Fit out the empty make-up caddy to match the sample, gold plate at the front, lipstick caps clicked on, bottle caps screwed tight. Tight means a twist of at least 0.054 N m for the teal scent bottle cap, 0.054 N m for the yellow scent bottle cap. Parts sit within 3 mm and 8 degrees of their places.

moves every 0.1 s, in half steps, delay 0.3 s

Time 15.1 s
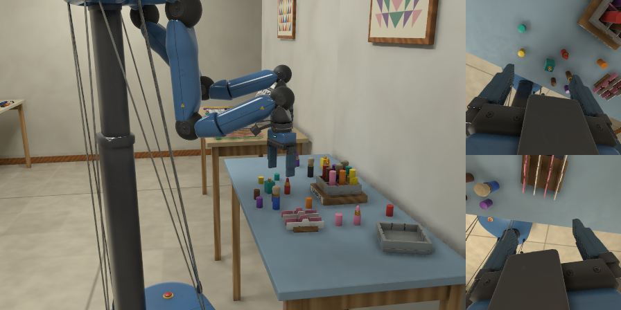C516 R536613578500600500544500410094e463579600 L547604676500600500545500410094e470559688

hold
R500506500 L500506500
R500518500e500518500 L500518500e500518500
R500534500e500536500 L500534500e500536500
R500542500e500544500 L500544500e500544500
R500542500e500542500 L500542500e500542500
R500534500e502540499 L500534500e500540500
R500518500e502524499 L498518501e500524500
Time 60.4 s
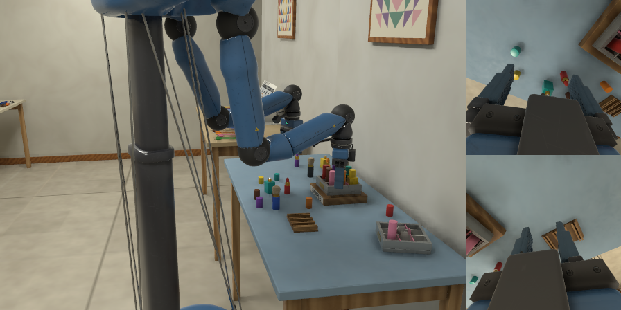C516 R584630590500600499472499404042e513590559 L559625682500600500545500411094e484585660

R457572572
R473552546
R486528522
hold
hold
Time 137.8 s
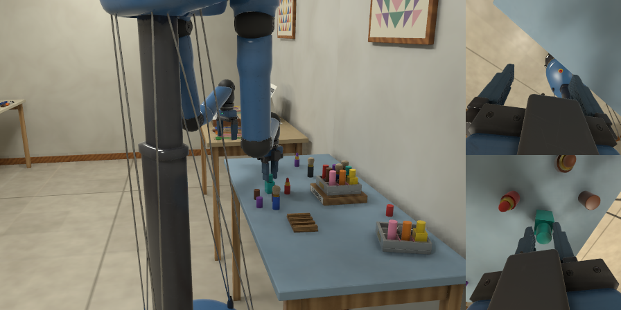C516 R535648659500600500424500435032e517590582 L492624742500600500561500421094e457589674

R499500498500384500500
R499500498500384500500
R500500500500384500500
R500500500500386500500
R500500500500394500482
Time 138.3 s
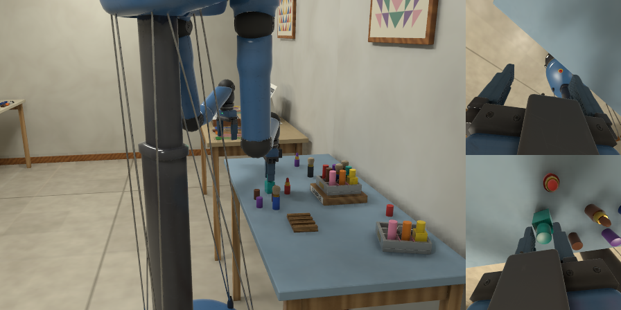C516 R535648659500600500522500403032e517590581 L492624742500600500561500421094e457589674

R500500500500434500500
R500500500500476500500
hold
hold
hold
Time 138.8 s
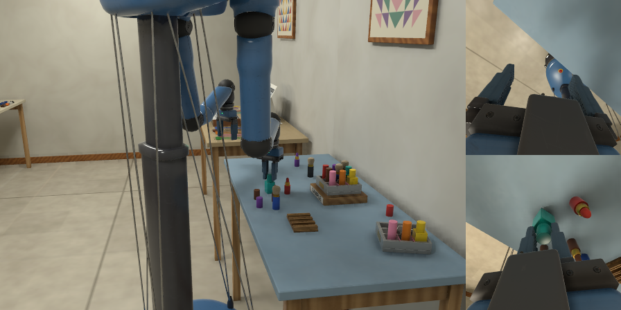C516 R535648659500600500588500452023e517590581 L492624742500600500561500421094e457589674

R500500500500508500500
R501504497500550500500
R500508496500592500500
R500512496498612501500
R499514494498616501500
R499514494498616501500
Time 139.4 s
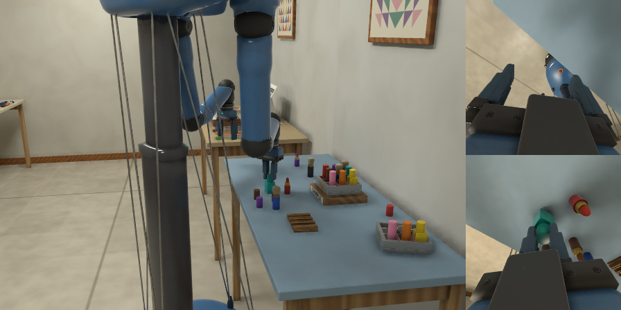C516 R535648659500600501579501439023e517590581 L492624742500600500561500421094e457589674

R499514494498616501500
R499514494498616501500
R499514494498616501500
R499514494498616501500
R499514494498618501500
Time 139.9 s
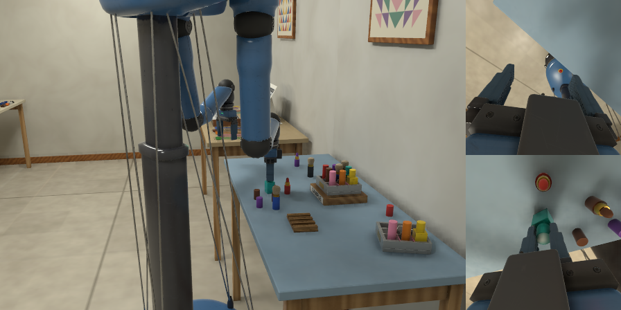C516 R535648659500600501484501401023e517590581 L492624742500600500561500421094e457589674

R500514496498618501500
R501514497500610500500
R500514496500568500500
R498514496498524501500
R498514496498506501500
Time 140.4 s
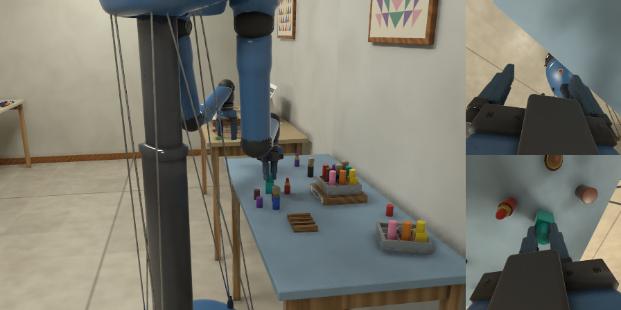C516 R535648659500600500405500469023e517590581 L492624742500600500561500421094e457589674

hold
hold
R498492496
R502468495
R511434490500498500500
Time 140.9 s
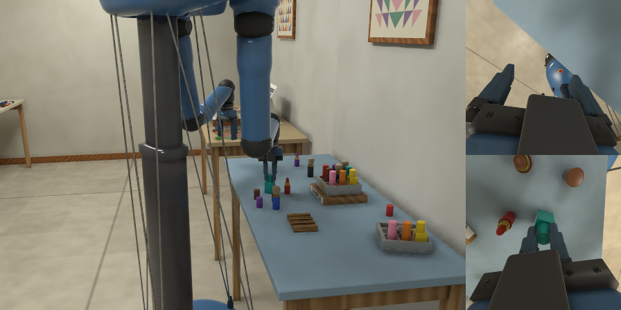C516 R535648659501600500400501499023e517590581 L492624742500600500561500421094e457589674

R522416476
R541430451500496500500
R559454429500494500500
R573478416498494501500
R581494410497492499500
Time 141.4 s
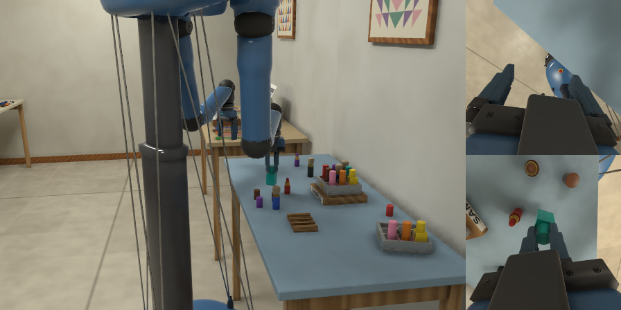C516 R537636656500600500400500498023e517590580 L492624742500600500561500421094e457589674

R582500407499492498500
R582500407499492498500
R580500408499492498500
R582500407499492498500
R582500407497492499500
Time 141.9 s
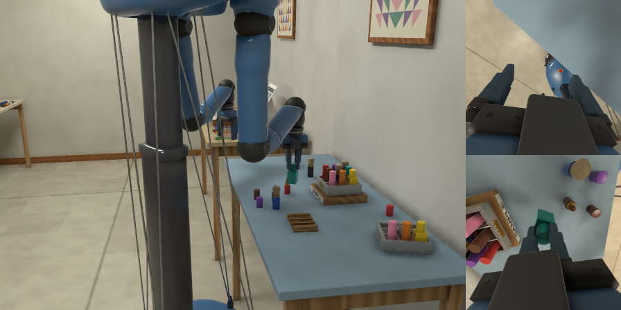C516 R557630634500600501400500492023e513590570 L492624742500600500561500421094e457589674

R582500407497492499500
R582500407497494499500
R582500407499494498500
R582500407499492498500
R582500407497492499500
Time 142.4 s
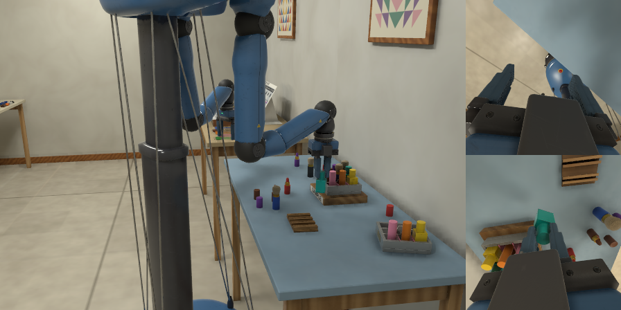C516 R578630609499600501401500484023e511590571 L492624742500600500561500421094e457589674

R583500406497492499500
R583498406497492499500
R582498407499492498500
R582498407499492498500
R581498405497492499500
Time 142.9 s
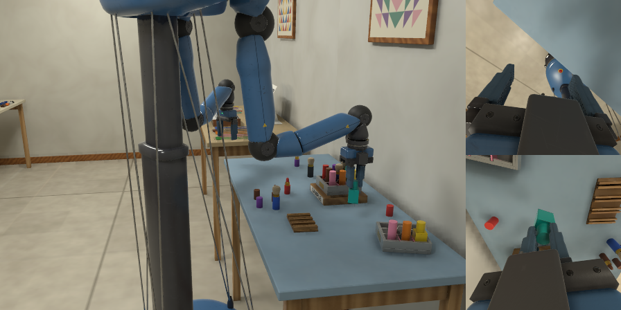C516 R598630587499600501402500479023e524590574 L492624742500600500561500421094e457589674

R581500405497492499500
R579504411499494498500
R572508419499494498500
R551518440499494498500
R531526463
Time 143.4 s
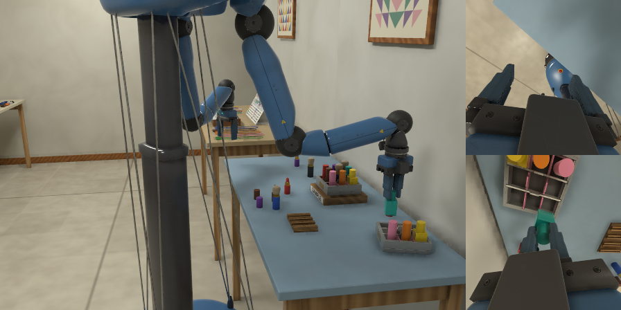C516 R622630559500600500404500471023e545585569 L492624742500600500561500421094e457589674

R515518481
hold
hold
hold
hold
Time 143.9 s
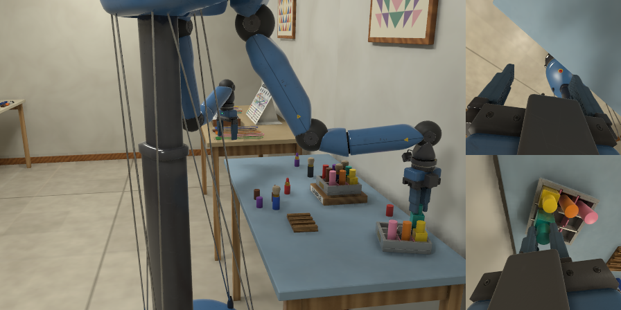C516 R635635545500600500405500467023e557580563 L492624742500600500561500421094e457589674

R500504500
R502510499500498500500
R502516499
R500518500
R498520501
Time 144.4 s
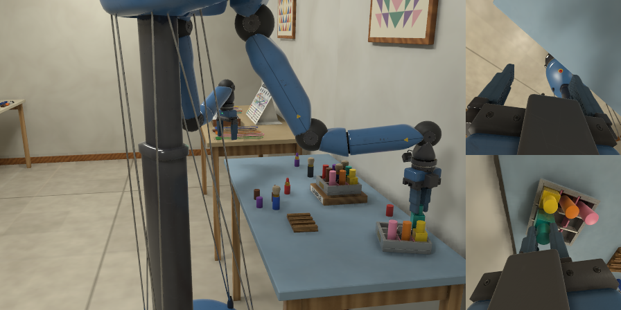C516 R635635545500600500406500467023e556580563 L492624742500600500561500421094e457589674

R498522501
R500522500
R500520500
R500516500
R500510500
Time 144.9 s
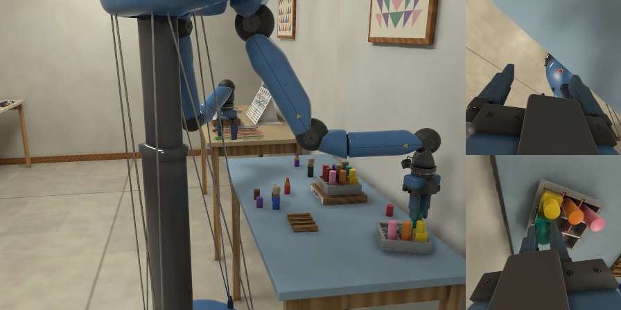C516 R635641545500600500406500466023e557580563 L492624742500600500561500421094e457589674

R500504500
R500504500
hold
hold
R502500499
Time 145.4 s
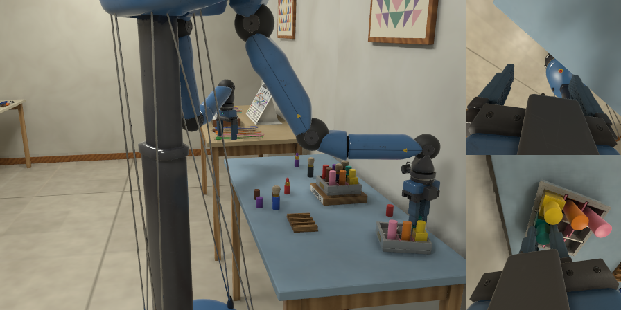C516 R635644545500600500406500466023e557579563 L492624742500600500561500421094e457589674

hold
hold
hold
R500500500500500500515
R498500501500500500506
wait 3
R500500500
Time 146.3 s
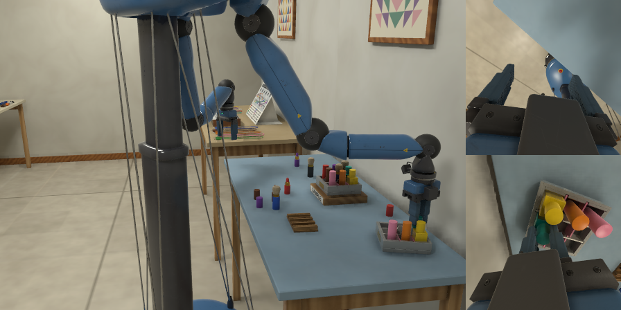C516 R635644545500600500406500466023e557579563 L492624742500600500561500421094e457589674

hold
R500484500
R497462499500500500520
R483442511
R462426527500498500500
R434442547501494502500
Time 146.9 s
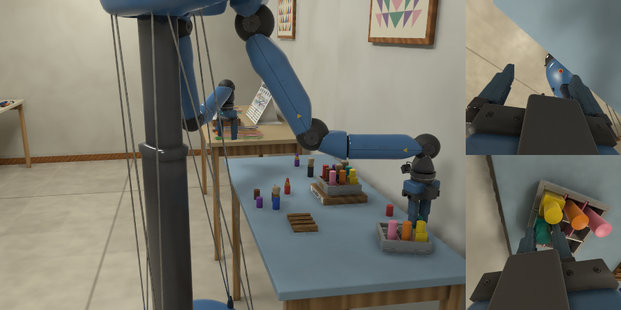C516 R635644545500600500406500466029e557580563 L492624742500600500561500421094e457589674

R411472563501492502500
R398492574501492502500
R395500577501492502500
R397502577500490500500
R394502576501490502500
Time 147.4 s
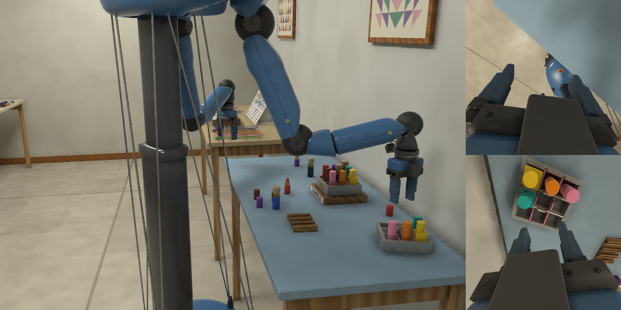C516 R622629555501600500407501463049e544585568 L492624742500600500561500421094e457589674

R394502576501492502500
R395502577501492502500
R395500577501492502500
R394500576501492502500
R394502576501492502500
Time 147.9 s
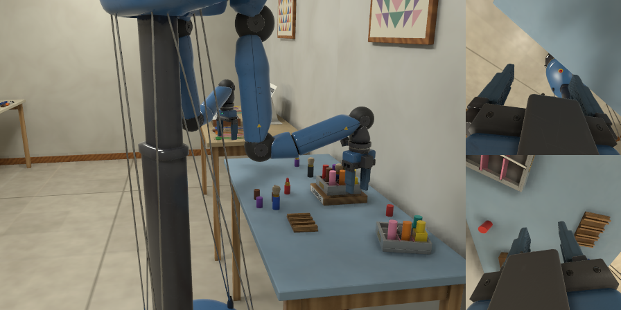C516 R594629575501600500410501456049e516591573 L492624742500600500561500421094e457589674

R394502576501490502500
R394502576503490501500
R395502577503492501500
R398508574501492502500
R403516571501492502500
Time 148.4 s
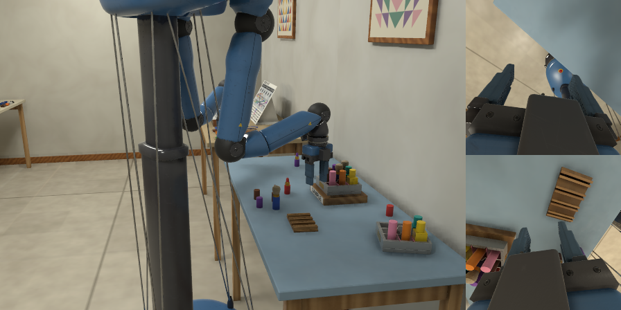C516 R565629596500600499414500448049e495588563 L492624742500600500561500421094e457589674

R423526557503494501500
R449536538
R471530518502498504500
R487514506
hold
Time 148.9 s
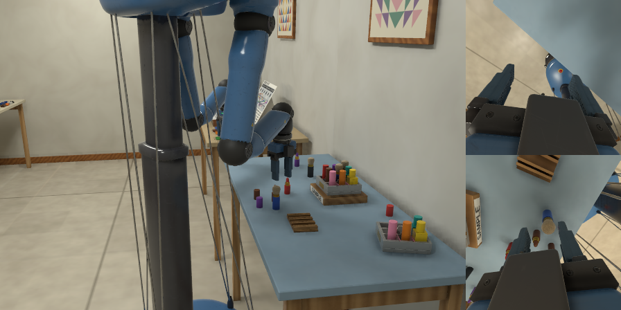C516 R540632615501600499418501442049e500586547 L492624742500600500561500421094e457589674

hold
R501512502
R501524502
R501532502
R500532500500500500472
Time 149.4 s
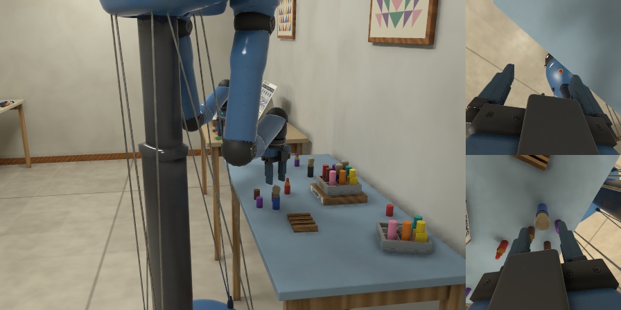C516 R536636618500600500419500441049e502586546 L492624742500600500561500421094e457589674

R500522500
R499512498
hold
R500502500
hold
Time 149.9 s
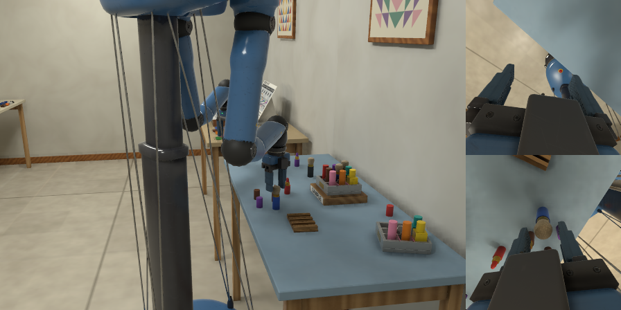C516 R536643618500600500419499441049e502586546 L492624742500600500561500421094e457589674

hold
hold
hold
hold
hold
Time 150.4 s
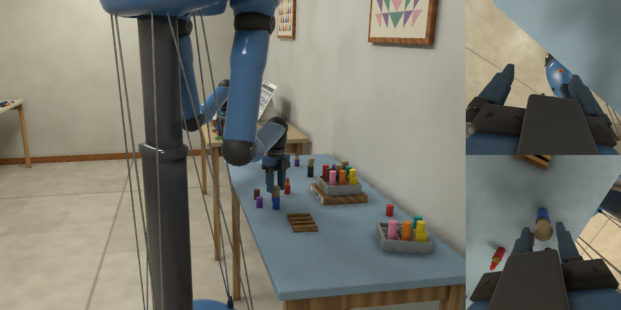C516 R536644618500600500419500441035e502586546 L492624742500600500561500421094e457589674

hold
R500498500
hold
R497498499
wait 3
R502480499
R505456497
R518432487
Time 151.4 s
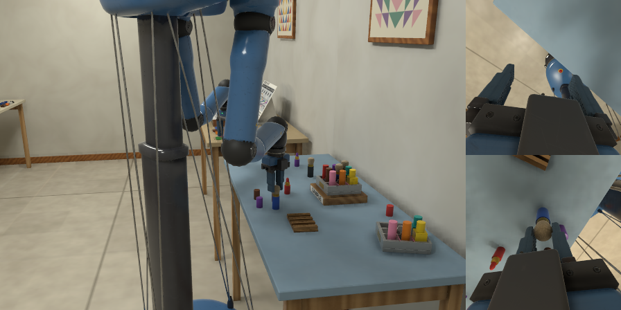C516 R536644618500600500419500441030e502586546 L492624742500600500561500421094e457589674

R535420472
R559438452
R580464437
R592484429
R595494425
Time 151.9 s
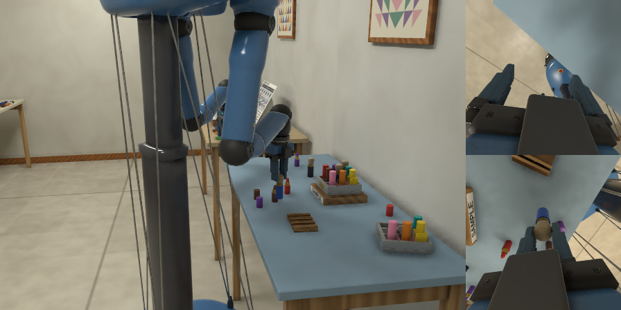C516 R539633616500600500419500441030e499586547 L492624742500600500561500421094e457589674

R594500423
R597500424
R597500424
R596500423
R596502423
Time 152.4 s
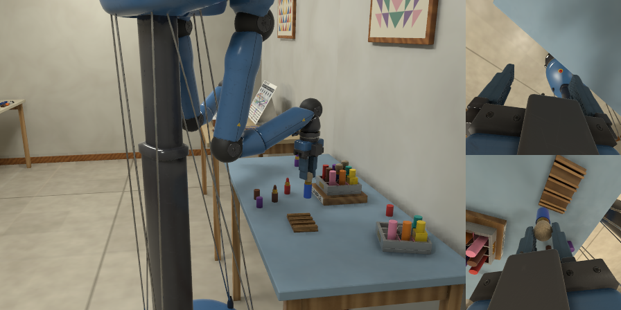C516 R564626596499600501419500441030e494588563 L492624742500600500561500421094e457589674

R596500423
R596500423
R597500424499500498500
R597500424
R595500425
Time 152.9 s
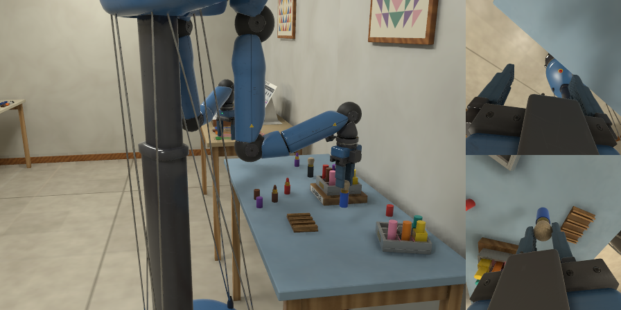C516 R590626575499600501419500441030e514591573 L492624742500600500561500421094e457589674

R591502427
R583508433
R561518451
R537526471
R518518487
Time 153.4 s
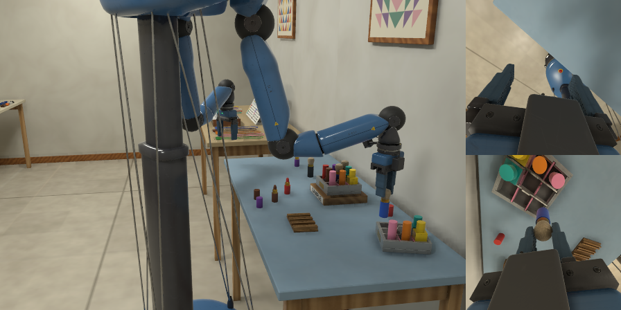C516 R615626555499600501419500441030e539587568 L492624742500600500561500421094e457589674

R505506496
hold
hold
R501512502
R501528502
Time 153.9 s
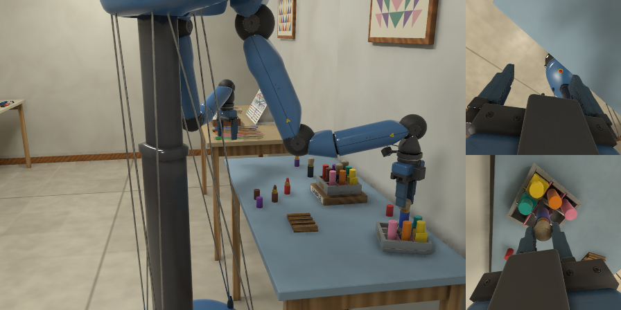C516 R624631547500600500419500441030e547584565 L492624742500600500561500421094e457589674

R500540500
R500544500500500500514
R500532500499500498506
R500514500
R498504501
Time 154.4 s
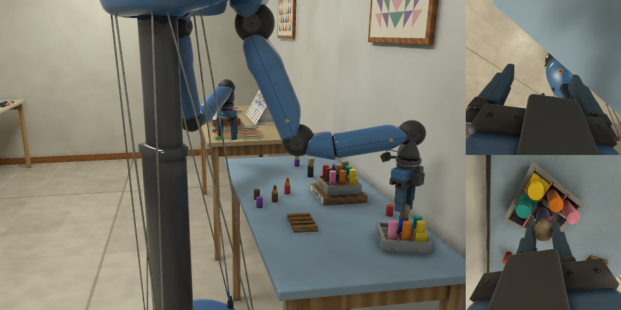C516 R624636548500600500419500441030e547584565 L492624742500600500561500421094e457589674

hold
R500500500
hold
hold
hold
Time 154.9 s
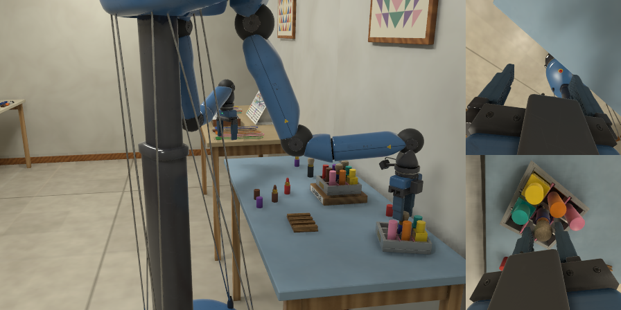C516 R624641548500600500419500441038e546585565 L492624742500600500561500421094e457589674

R500476500
R498456501500500500507
R489450510500498500500
R474454524501496502500
R448472545501494502500
R429490563500490500500
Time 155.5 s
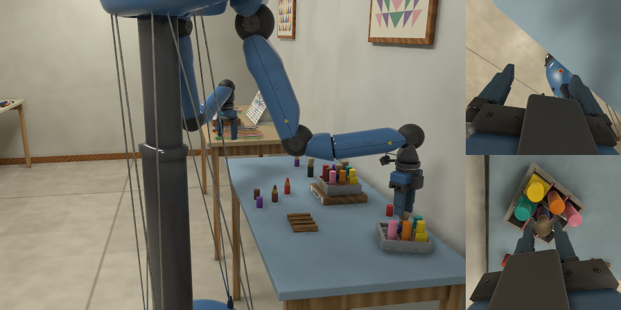C516 R624636548500600500419500441036e546585565 L492624742500600500561500421094e457589674

R415500577500488500500
R409502582500486500500
R405502584501486502500
R407500583501488502500
R407500583501488502500
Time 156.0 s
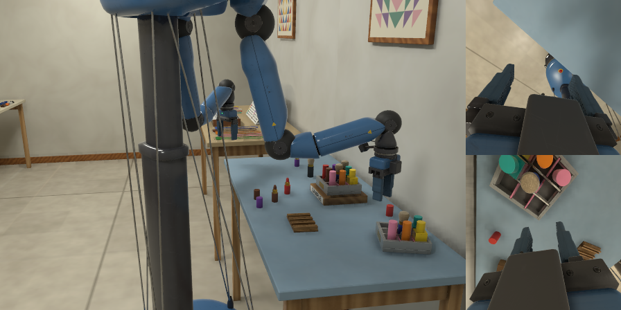C516 R612630559501600500423500436043e532589571 L492624742500600500561500421094e457589674

R407502583501486502500
R407502583503486501500
R407502583503486501500
R408502585501486502500
R408502585501488502500
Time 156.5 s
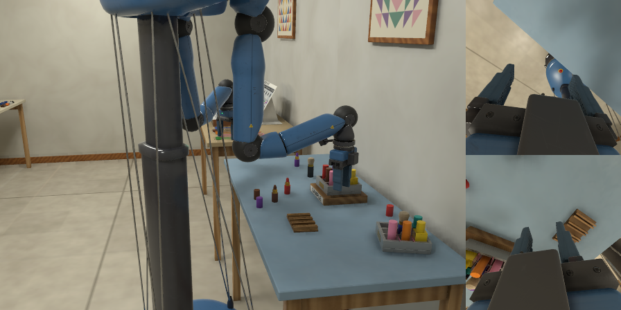C516 R584630584500600499432500426043e507590571 L492624742500600500561500421094e457589674

R407500583503488501500
R407502583503486501500
R408502585501486502500
R408504585501488502500
R408518585503488501500
